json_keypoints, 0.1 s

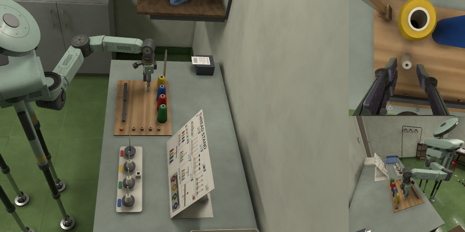R 764 108 883, 0 0 -100, -22 -98 0, 38. Base. Camera 230 -1210 2187, 33 58 -74, 91 -41 8
{"arm": {"points": [763.4, 108.2, 1003.1, 770.0, 136.6, 883.1, 757.3, 80.3, 883.0]}, "base": [0.0, 0.0, 0.000]}

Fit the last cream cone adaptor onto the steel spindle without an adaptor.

{"arm": {"points": [763.3, 108.2, 980.3, 769.9, 136.7, 860.3, 757.2, 80.3, 860.2]}, "base": [-0.1, 0.1, 0.000]}
